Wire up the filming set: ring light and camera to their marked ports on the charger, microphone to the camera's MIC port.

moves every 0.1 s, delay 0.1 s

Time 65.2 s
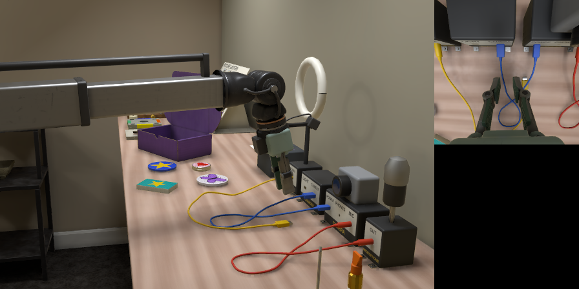C514 R539582490525597508528500404025e502529475

R496519448500498500500
R497518466
R498513482
R499507492
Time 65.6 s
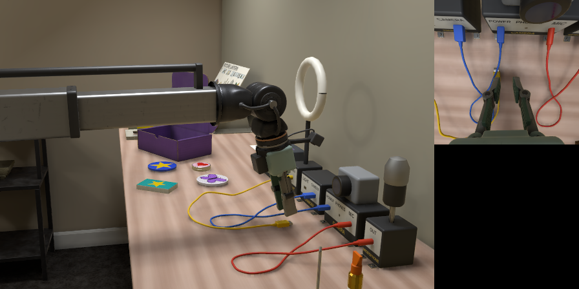C514 R538588474525597508530500405025e500534462

hold
hold
hold
hold
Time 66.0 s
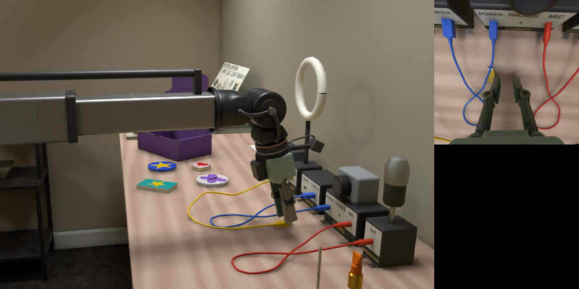C514 R538589473525597508530500405025e500534461

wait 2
R501502501
R501505501
R502509502
R502512502500499500500
R501512506
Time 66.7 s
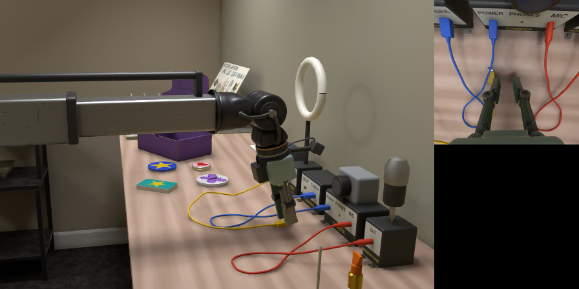C514 R538591473525597508530500405025e500536462

R499509509
R497505514500499500500
R495502517500499500500
R494501518
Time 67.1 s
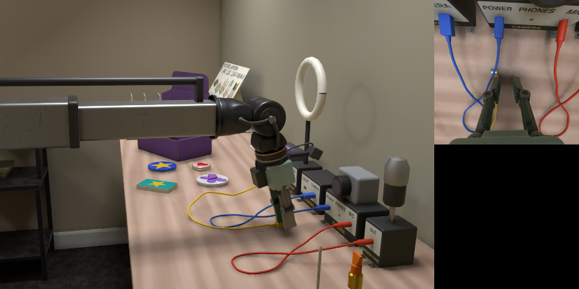C514 R538594477525597508532500405025e500539465

R494501517500499500500
R496504512
R499507508
R501508504
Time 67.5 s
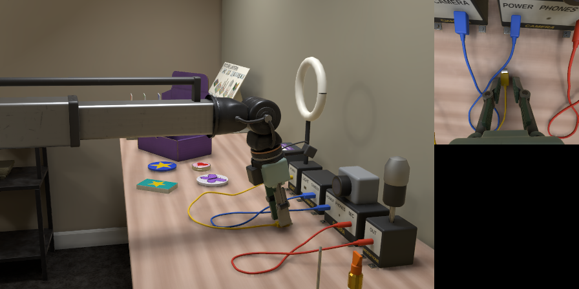C514 R536595482524597508532500405025e499539469

R501507502
hold
hold
R500501500
